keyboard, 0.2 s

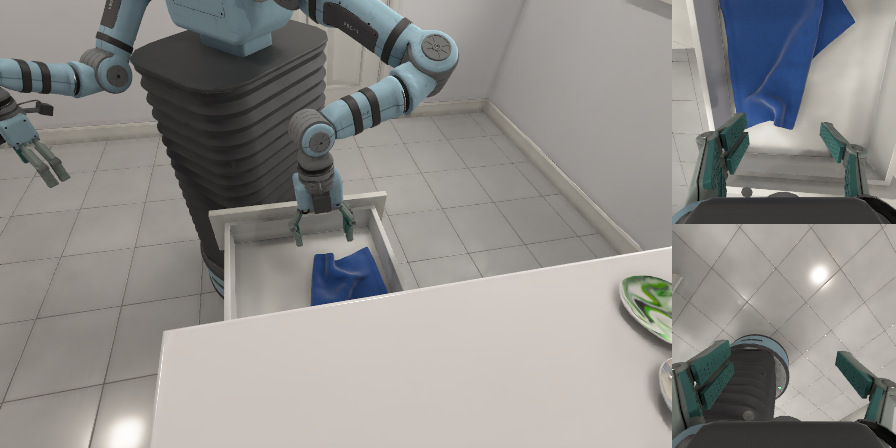R -653 534 635, 0 100 0, -84 0 55, 120. L -3 538 468, 10 99 -7, -97 8 -21, 90. Camera 1270, 3 73 68, 100 -4 0

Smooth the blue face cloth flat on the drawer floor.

L> a6 f37 w8 i2 e6 x40
